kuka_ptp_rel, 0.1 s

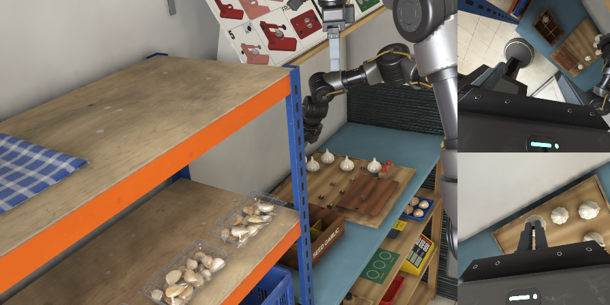R joints 99 38 -120 66 -55 -3 -37, 708 -447 978, 38 -15 -91, -37 -93 0, 7. L joints 165 -14 -141 65 -8 95 -127, 426 -43 1463, 0 0 -100, 34 -94 0, 110. Torso joints 787. Base. Camera 53 1015 1811, 49 -75 -45, -86 -49 -12

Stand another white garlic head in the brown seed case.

R: PTP_REL {A1 0.81, A2 -0.09, A3 0.89, A4 4.07, A5 -1.64, A6 -1.55, A7 2.45}
R: GRIP(0.0)
